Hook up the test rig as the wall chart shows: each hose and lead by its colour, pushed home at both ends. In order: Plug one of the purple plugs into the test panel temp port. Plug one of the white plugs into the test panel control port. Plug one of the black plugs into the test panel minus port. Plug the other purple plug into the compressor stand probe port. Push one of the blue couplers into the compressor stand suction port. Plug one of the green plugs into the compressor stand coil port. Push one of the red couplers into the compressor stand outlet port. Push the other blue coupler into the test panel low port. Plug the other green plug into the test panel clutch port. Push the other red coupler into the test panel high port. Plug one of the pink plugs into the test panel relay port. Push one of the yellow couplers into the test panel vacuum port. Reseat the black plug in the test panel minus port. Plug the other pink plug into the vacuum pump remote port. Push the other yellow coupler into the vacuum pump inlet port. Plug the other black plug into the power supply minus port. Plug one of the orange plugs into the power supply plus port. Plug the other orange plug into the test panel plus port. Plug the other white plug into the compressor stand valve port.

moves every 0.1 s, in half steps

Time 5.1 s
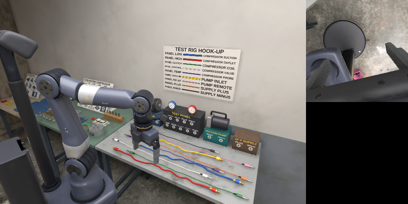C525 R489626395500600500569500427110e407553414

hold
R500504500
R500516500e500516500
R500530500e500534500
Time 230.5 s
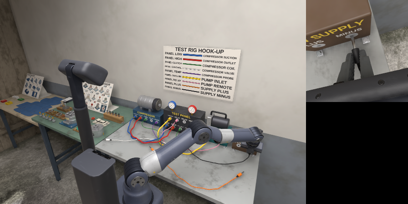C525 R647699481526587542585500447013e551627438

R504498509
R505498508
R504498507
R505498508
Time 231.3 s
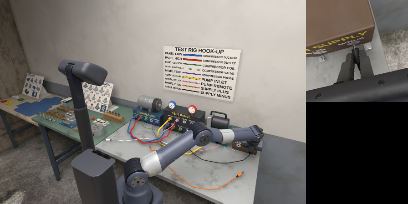C525 R649699484526587542585500447013e553632440

R507498515
R510498515
R512498518
R510498515
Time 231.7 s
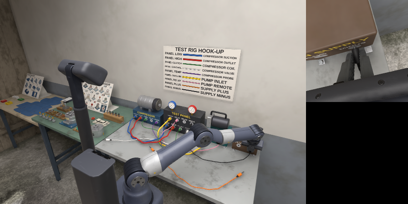C525 R650699486525587541585500447013e554634441

R506498513
R503498508
R499498503
R498498497
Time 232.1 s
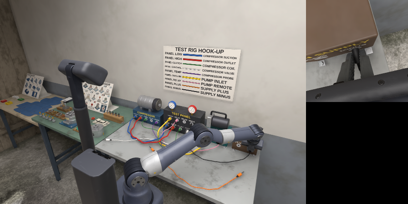C525 R651699486526587541585500447013e554634441

hold
R496498498
R496498498
hold
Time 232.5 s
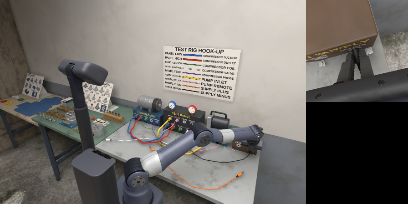C525 R651699486527587542585500447013e554633441

R496498498498500501516
hold
hold
hold
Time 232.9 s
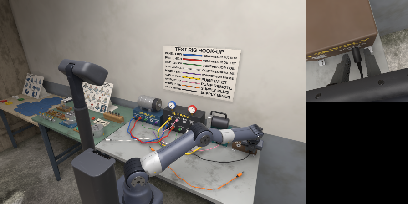C525 R650699486526587541585500447029e554634441

R499496498
R495482492
R485462481
R470442465502506499500
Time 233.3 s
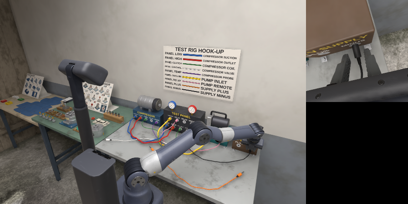C525 R649695484526587541585500447029e552630440

R456432450502512499500
R446432438500516500500
R437442431500518500500
R432454427500520500500
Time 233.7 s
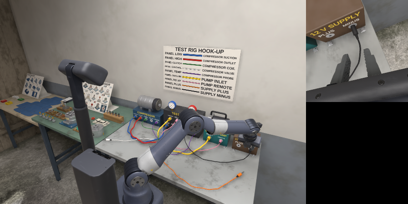C525 R639682472531587539578500438029e539610433

R428464425500520500500
R428478425499518503500
R426486422499518503500
R427500423500518500500
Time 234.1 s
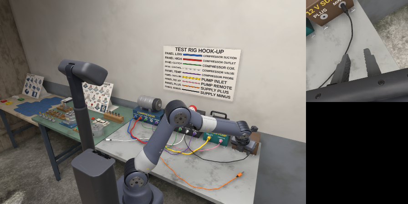C525 R623676456536587534568500427029e523595426

R427512423500518500500
R437536431498518501500
R449560443498518501500
R472568463500516500500
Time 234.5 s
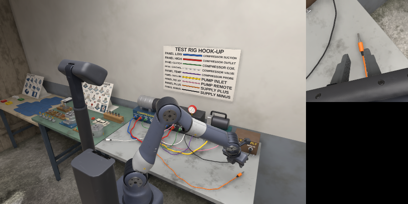C525 R609684441541586529558500418029e513589421

R494556487500510500500
R504536500
R501514502
hold
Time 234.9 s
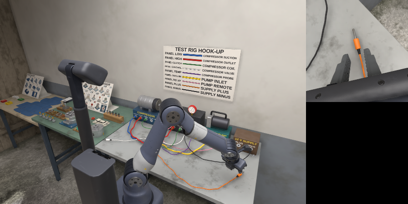C525 R609692439542586527554500416029e516591421

R500498500
hold
R505512504
R513528509
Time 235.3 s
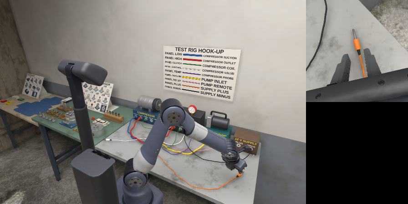C525 R610694440542586527554500416029e517591421

R518540512
R518542512
R515536509500502500500
R514528507
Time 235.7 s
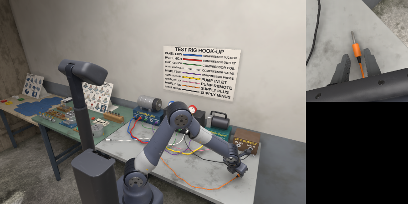C525 R614702442542587527553500415029e524595423

R512522507500500500500
R507518507
R505512504
R504506502
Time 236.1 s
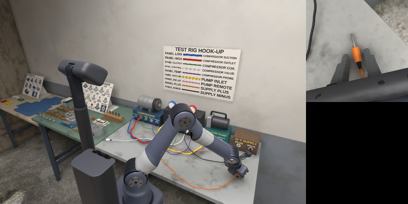C525 R615706444542587527554500416029e528598424

R501502502
R500502500
hold
hold
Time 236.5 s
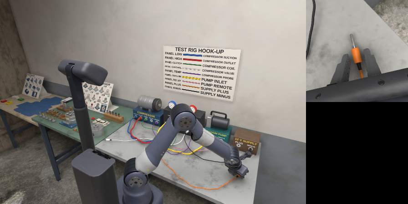C525 R616707444542587527554500416029e528598424

R498498501500500500471
hold
hold
hold
